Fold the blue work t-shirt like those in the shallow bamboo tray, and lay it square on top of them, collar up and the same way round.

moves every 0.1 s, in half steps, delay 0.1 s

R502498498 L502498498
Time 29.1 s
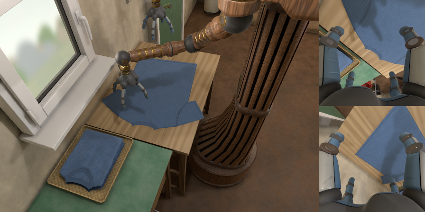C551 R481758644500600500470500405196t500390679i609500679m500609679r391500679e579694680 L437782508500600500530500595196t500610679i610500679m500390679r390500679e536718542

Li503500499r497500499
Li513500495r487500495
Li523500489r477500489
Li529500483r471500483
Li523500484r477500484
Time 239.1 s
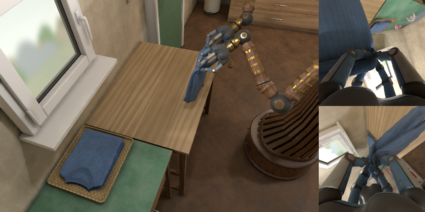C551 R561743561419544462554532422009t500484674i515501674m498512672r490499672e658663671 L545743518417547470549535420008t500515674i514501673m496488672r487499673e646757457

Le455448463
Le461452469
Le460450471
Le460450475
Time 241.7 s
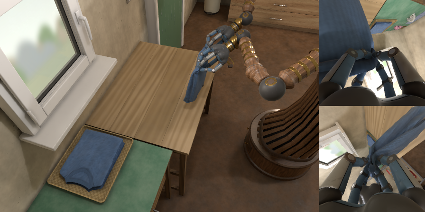C551 R561743561420546462554530422009t500484674i515501674m498512672r490499672e658662671 L545743518418549470549533419008t500515674i514501673m496488672r487499673e614704436

R510496496494506490500 L496496500494506490500
R510496496494508490500 L496496502494508488500
R510496496494510488500 L496496502494508488500
R510496494494510488500e488478482 L494496502494510488500
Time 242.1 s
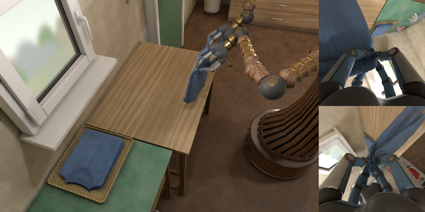C551 R563742560421550464552522417009t500484674i515501674m498512672r490499672e657659670 L543742518421555472547525416008t500515674i514501673m495488672r487499673e613702435

R510498494494510488500e488478482 L494496502494512488500
R512498494492512486500 L492496502492514488500
R512496492490514486500 L492496504492514488500
R514496490490516486500 L492496506492516486500
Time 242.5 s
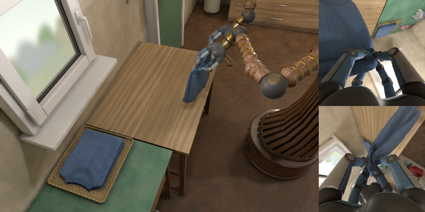C551 R564742559424556468546512412008t500484674i515501674m498512672r490499672e656655667 L541743519424560476541516410008t500515674i514501673m495488672r487499673e613698433

R516496490490518486500 L492496506490518486500
R518498488490518488500 L492496506490518488500
R518498486490518488500 L492496508490518488500
R518498486488520488500 L492496508488520488500m505529478e492466500
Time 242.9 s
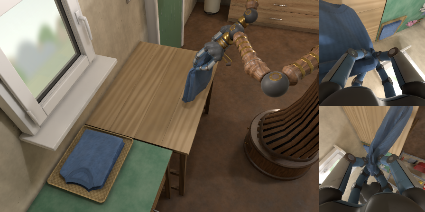C551 R567743556426561473535501406008t500484674i515501674m498512672r491499671e654654664 L539743520428566481531506405008t500515674i514501673m495488672r487499673e612693432

R518496486488520488500 L492496508486522488500
R516496486488520488500 L492494510486522488500
R516498486486522488500 L494496510488522488500
R516498484486522490500i467499475e488516486 L494496510488520490500
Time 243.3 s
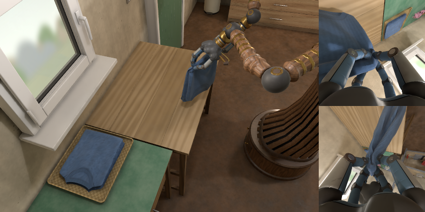C551 R570742553428566479520490402008t500484674i515501674m498512672r491499671e651656661 L536742522432571485515494401008t500515674i514501673m495488672r487499673e611686431

R516498482486520490500e488516484 L494496510486520490500
R516496482486520492500e488522482 L494496512486522490500
R514496484486522492500e488526482 L496498510486522492500
R514498482486520492500e488522482 L496496510486520494500
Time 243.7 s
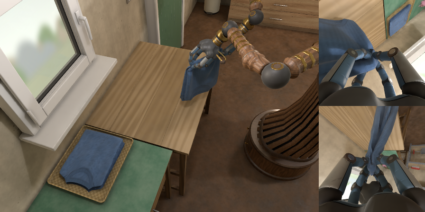C551 R573743549430569483503478402008t500484674i515500674m498511672r491499671e649660658 L534743524435575489498483401008t500515674i514501673m495488672r487499673e610680432

R514496482486520494500 L498496510486520494500
R514498482486522496500 L500496512486520494500
R516498478486522496500 L500496512486522494500
R514498478484522496500 L500496514486522496500
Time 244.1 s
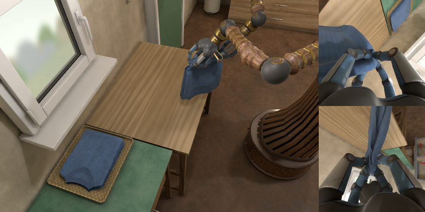C551 R576742545431571486486468406008t500484674i515500674m498511672r491499671e647666654 L533742526437577490482473405008t500515674i514501673m495488672r487500673e608675434

R514498478484522496500 L502498512484522496500
R514498476484522496500 L504498512484522496500
R514498476484522498500e488524474 L504498512484522498500
R514498476486522500500e488528472 L504496512486524498500
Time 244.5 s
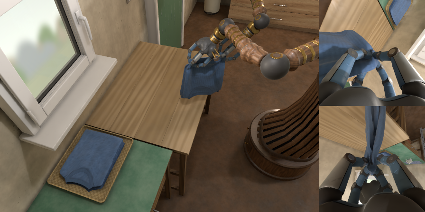C551 R578743540432572489469458414008t500484674i515500674m498511672r491499671e644673649 L533743528438578491466463413007t500515674i514501673m495488672r487500673e607670436

R514498476486522500500e490534474 L506496512486524498500
R512498476486522500500e490530472 L508498510486522500500
R510496476486522500500e490526472 L508496512486520502500
R510498478486520500500e492528472 L510496512486520500500
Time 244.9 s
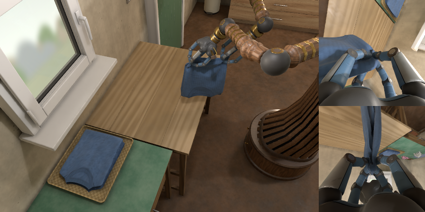C551 R580742535431572493456450426008t500484674i515500674m498511672r491499671e642678643 L534743531437578494451455425007t500515674i514501673m495488672r487500673e606666437

R510500478488520502500e492530472 L510498510488520500500
R510498478488520502500e493526470 L510498508490520502500
R510498478490518502500e493522470 L512498508490518502500
R510496480490516504500e494520472 L512496508490516502500
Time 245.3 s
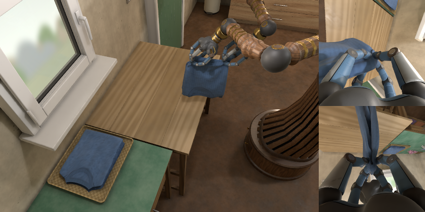C551 R582743530430571497445443438007t500484673i515500674m498511672r491498671e640684636 L535743533436577496441448438007t500515674i514501673m495488672r487500673e606662438

R510498482490516504500e494518472 L512498508490516502500
R508498484492516502500e495518470 L512498508492516502500
R508498484492516502500e495516470 L514498506492516502500
R510498482492514502500e496518472 L514496504492514502500
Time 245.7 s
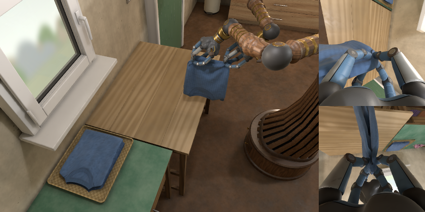C551 R583742526428570501440439449007t500484673i515500674m498511672r492498671e639688630 L537743534435576499435444449007t500515674i514500673m495488672r487500673e606660438

R510498482492514504500e496518472 L514496506492514502500
R510498484494514504500 L514498506494514502500
R508498486494512502500 L514498504494514502500
R508496484494512502500 L514496502494512502500e502488498
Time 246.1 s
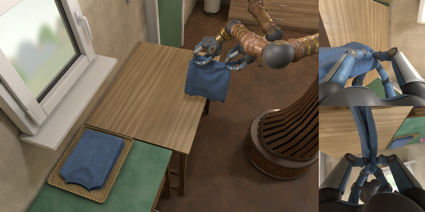C551 R584743522427569504436435459007t500484673i515500674m498511672r492498671e638691623 L540743535434575502431440459007t500515674i514500673m494488672r487500673e607657437

R508498488496512502500 L514496504496510502500e500488504
R508498492498506502500 L510498504498506502500e500494500
L506498502e498506504
Le498506504
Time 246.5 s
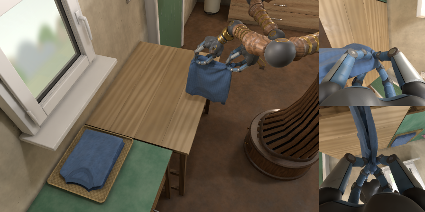C551 R585742519427568507434433465007t500484673i515500674m498511672r492498671e637693618 L541742535433574504430438465007t500515674i514500673m494488672r487500673e607654437

hold
hold
hold
hold
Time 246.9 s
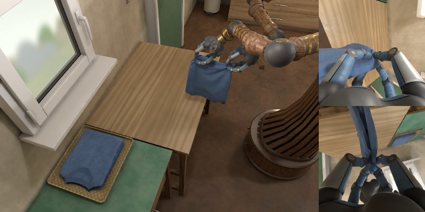C551 R585742520427568507434433465007t500484673i515500674m498511672r492498671e637693618 L541742536433574504430438465007t500515674i514500673m494488672r487500673e607655437

hold
hold
hold
hold
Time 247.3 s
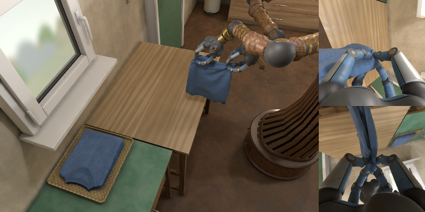C551 R585742520427568507434433465007t500484673i515500674m498511672r492498671e637693618 L541742535433574504430438465007t500515674i514500673m494488672r487500673e607655437

hold
hold
hold
hold
hold
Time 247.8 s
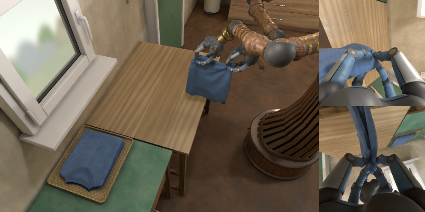C551 R585742520427568507434433465007t500484673i515500674m498511672r492498671e637693618 L541742536433574504430438465007t500515674i514500673m494488672r487500673e607655437

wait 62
B501503500
B503506500
B505511500
B507515500
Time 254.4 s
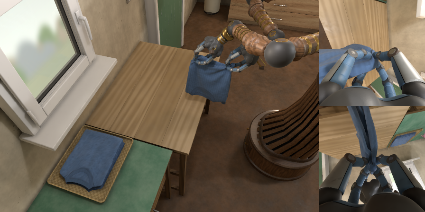C551 R584742519427568507434433465007t500484673i515500674m498511672r492498671e636693617 L540742535433574503430438465007t500515674i514500673m494488672r487500673e606655436

L500500500500502500500 B509519499
B511522499
B513526499
L504496502 B514529499
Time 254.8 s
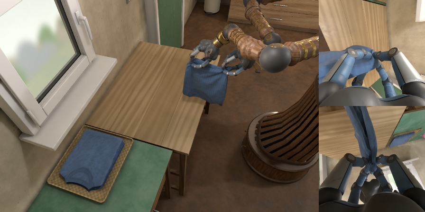C551 R577742511427568507434433465007t500484673i515500674m498511672r492498671e630693611 L533743528433574504429438465007t500515674i514500673m494488672r487500673e600655430

B516532499
B517536499
B519539499
B520542499
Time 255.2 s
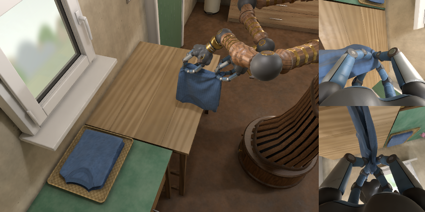C551 R566742500427568507434433465007t500484673i515500674m498511672r492498671e620693600 L522742517433574504429438466007t500515674i514500673m494488672r487500673e589655419

B522545499
B523548499
B524550498
B525552498
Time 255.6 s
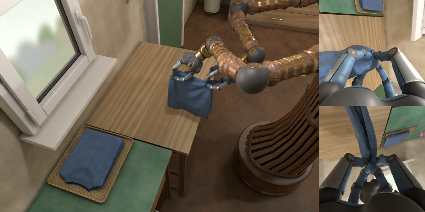C551 R550742485427568508434433465007t500484673i515500674m498511672r492498671e605693585 L506742501433574505429438466007t500515674i514500673m494488672r487500673e574655404

B526554499
B527556499
B528557498
B528558498
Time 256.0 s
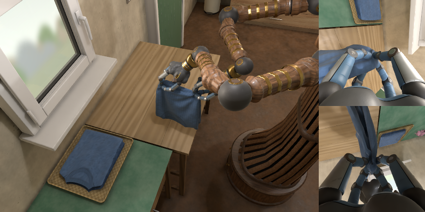C551 R531742466427568508434433466007t500484673i515500674m498511672r492498671e587693567 L488742483433574505429438466007t500515674i514500673m494488672r487500673e555655385

B528559499
B529560498
B529560498
B529560498
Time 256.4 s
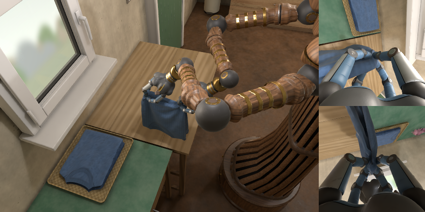C551 R511742447427568509434433466007t500484673i515500674m498511672r492498671e568693547 L468742464433574505429438467007t500515674i514500673m494488672r487500673e534655366

B529560499
B529560498
B529560498
B528559498
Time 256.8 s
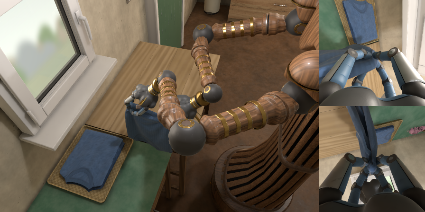C551 R490742427427568509433433466007t500484673i515500674m498511672r492498671e547693527 L447742444433574506429438467007t500515674i514500673m494488672r487500673e513655346

B527557499
B527555499
B526554499
B525552498
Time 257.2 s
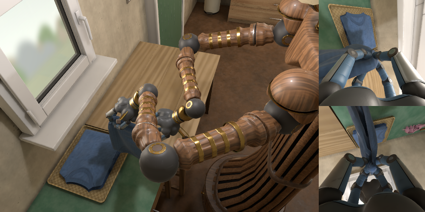C551 R471742408427568509433433467007t500484673i515500674m498511672r492498671e528693508 L427742425433574506428438467007t500515674i514500673m494488672r487500673e493655327

B524550498
B523547499
B522545499
B521542499
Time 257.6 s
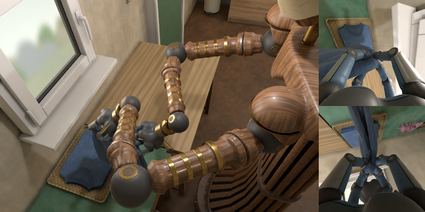C551 R454743392427568510433433467007t500484673i515500674m498511672r492498671e511693491 L410742409433574506428438468007t500515674i514500673m494488672r487500673e475655310

B519539499
B517536499
B516533499
B514529499
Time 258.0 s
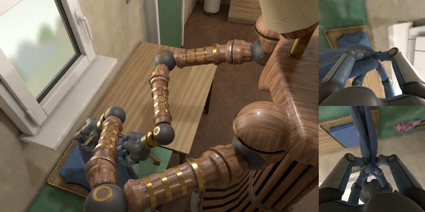C551 R440743379427568510433433467007t500484673i515500674m498511672r492498671e497693478 L397742397433574507428438468007t500515674i514500673m494488672r487500673e461655297

B512525499
B510522499
B509518499
B507514500
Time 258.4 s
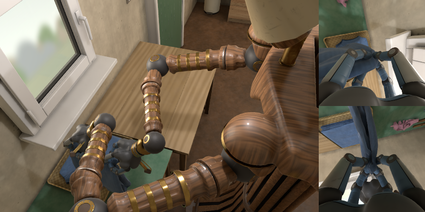C551 R432742372427568510433433467007t500484673i515500674m498511672r492498671e489693469 L389742389433574507428438468007t500515674i514500673m494488672r487500673e451655289

B505510500
B503507500
hold
hold
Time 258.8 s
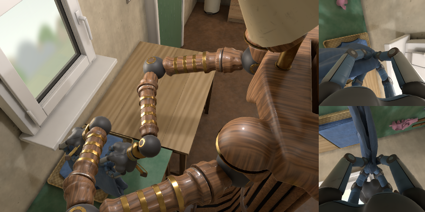C551 R428742368428568510433433467007t500484673i515500674m498511672r492498671e485693466 L385742386433574507428438468007t500515674i514500673m494488672r487500673e447655285

hold
hold
hold
hold
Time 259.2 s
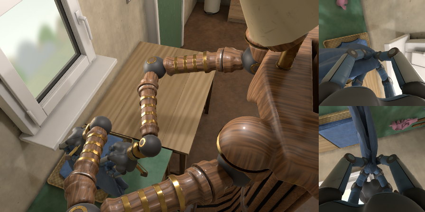C551 R429742369427568510433433467007t500484673i515500674m498511672r492498671e485693465 L386742386433574507428438468007t500515674i514500673m494488672r487500673e447655285

hold
hold
hold
hold
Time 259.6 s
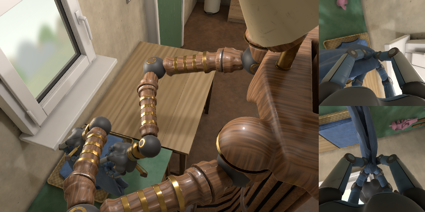C551 R429742368427568510433433467007t500484673i515500674m498511672r492498671e485693465 L385742386433574507428438468007t500515674i514500673m494488672r487500673e447655285

hold
hold
L502498500
hold
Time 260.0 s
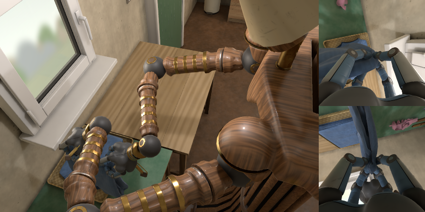C551 R429742369427568510433433467007t500484673i515500674m498511672r492498671e485693465 L385742386433574507428438468007t500515674i514500673m494488672r487500673e447655285

hold
hold
hold
hold
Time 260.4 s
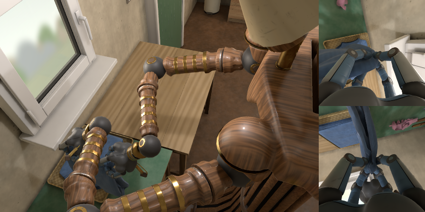C551 R429742368427568510433433467007t500484673i515500674m498511672r492498671e485693465 L385742386433574507428438468007t500515674i514500673m494488672r487500673e447655285

hold
hold
hold
hold
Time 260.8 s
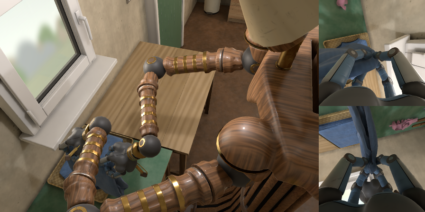C551 R429742369427568510433433467007t500484673i515500674m498511672r492498671e485693465 L385742386433574507428438468007t500515674i514500673m494488672r487500673e447655285

hold
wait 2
R500498494 L502498494
R496498486 L498498486498500502500
R494498480 L494498478
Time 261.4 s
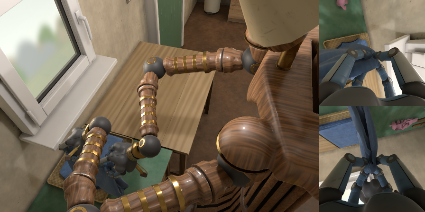C551 R428742368427568510433433467007t500484673i515500674m498511672r492498671e484693465 L385742386433574507428438468007t500515674i514500673m494488672r487500673e448655284

R493498476 L491498476
R487498472 L487498470500498500500
R483498466e493494468 L483498466
R479498460500498500500e493492462 L477498460
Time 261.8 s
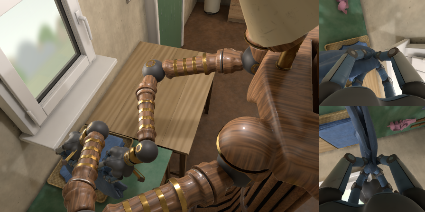C551 R426743363428568510433433467007t500484673i515500674m498511672r492498671e484693459 L383743380433574506429438468007t500515674i514500673m494488672r487500673e449654280

R473496457e493492454 L471498455502500500500
R469498455e495496454 L469496453
R467498455500498500500e495494450 L467496453
R467498459 L465496457502498500500
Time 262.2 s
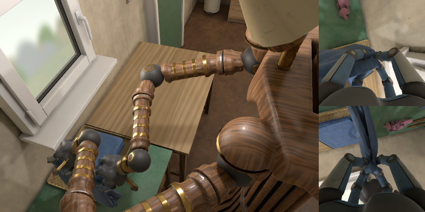C551 R419743353428568510433434467007t500484673i515500674m498511672r492498671e482691449 L376743370433574506429438467007t500515674i514500673m494488672r487500673e453654273

R467496465500498500500 L465498463
R465498471 L463498469
R461500475500498500500 L459500473500500500500
R455502477e499488462 L455502477502500500500
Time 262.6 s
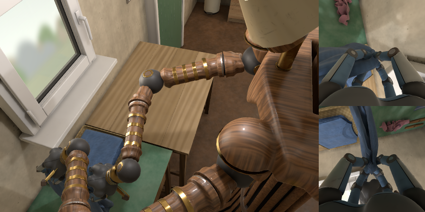C551 R411743345428569510432435466007t500484673i515500674m498511672r492498671e482690440 L367743361433574506429439466007t500515674i514500673m494488672r487500673e456654269

R452502481502498502500e501492462 L449502477502498500500
R448502483e503498462 L448504479
R448506485500498500500e503498462 L448504483502500500500
R450506489500498500500e503496462 L448506487502500500500
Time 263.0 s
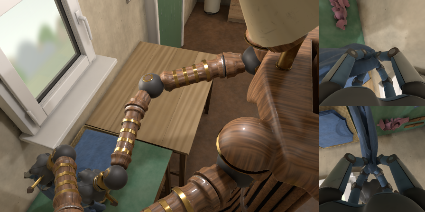C551 R399744340428569510433435464007t500484673i515500674m498511672r492498671e482689432 L356744356434575506429440464007t500515674i514500673m494488672r487500673e456655269

R452506493502498500500 L452506487502498500500
R456506495 L458506493
R462506497500498500500 L462506495
R470508501 L468506499502500502500e485514524
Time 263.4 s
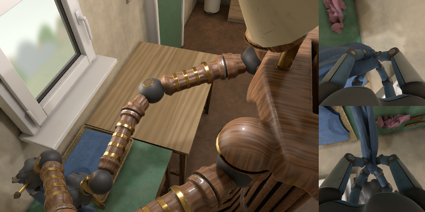C551 R388746337429569511432437462007t500484673i515500674m498511672r492498671e483688424 L344746353434575507428441463007t500515674i514500673m494488672r487500673e453658272

R474508503500498502500r525502480 L472506499502498500500
R476508501502498502500 L476506501
R476508503 L476506501502500500500
R478508502502498500500 L478508498
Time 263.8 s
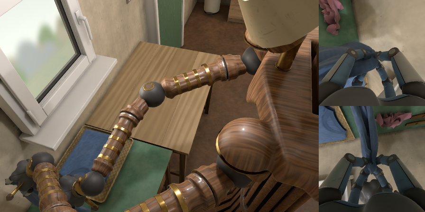C551 R381749337429569511433437461007t500484673i515500674m498511672r492498671e483689420 L337749353435575507429442461007t500515674i514500673m494488672r487500673e451659276

R480510502 L480510500
R482510504 L482510502502500500500
R486510504502500500500 L484510504
R488510504 L486510504502498502500
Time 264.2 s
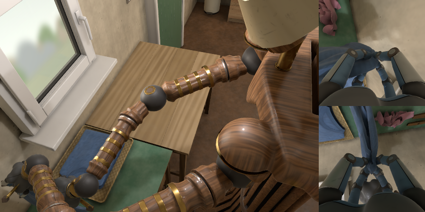C551 R375752337429570511433438460007t500484673i515500674m498511672r492498671e485689415 L332752352435576508428443461007t500515674i514500673m494488672r487500673e450663279

R490510504e509500472 L490510504
Re506496478 L496504502
hold
L504496502
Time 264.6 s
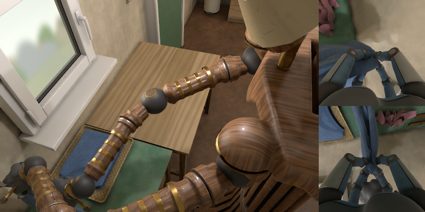C551 R372754337429570512433438459007t500484673i515500674m498511672r492498671e485689412 L328754353435575508429443459007t500515674i514501673m495488672r487500673e448665281

hold
hold
hold
hold
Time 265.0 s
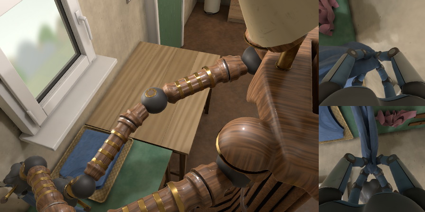C551 R372754338429570511433438459007t500484673i515500674m498511672r492498671e485689412 L328754353434575508429442459007t500515674i514501673m495488672r487500673e448665281

R506496502
hold
hold
hold
